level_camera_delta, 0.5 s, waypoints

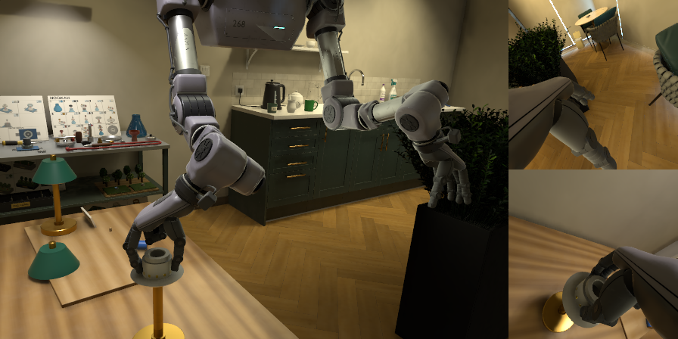R -155 362 626, 1 100 -1, -100 1 -3, 44, tips 13 17 124, 23 75 125, 5 76 125, -12 42 56, -28 39 51. L 463 287 842, 5 98 -19, -86 -5 -51, 96, tips 15 12 123, 26 -105 124, 5 -106 125, -16 -106 122, -40 -102 103. Base. Camera 1303, 1 27 96, 100 -5 0

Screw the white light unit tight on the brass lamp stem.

R500499500501556500503t500498500i500501500m500502500r500499500l500499500 L500500500 B500500500
